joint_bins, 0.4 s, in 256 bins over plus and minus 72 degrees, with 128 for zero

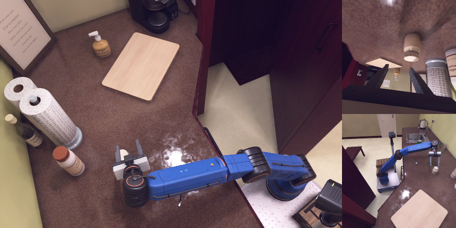R joints -72 36 39 -59 98 77, 752 645 1063, 80 -27 -53, 31 95 0, 74. Camera 244 720 2155, 42 -25 -87, -59 -81 -5

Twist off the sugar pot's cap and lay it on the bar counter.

126 134 118 125 131 126 147
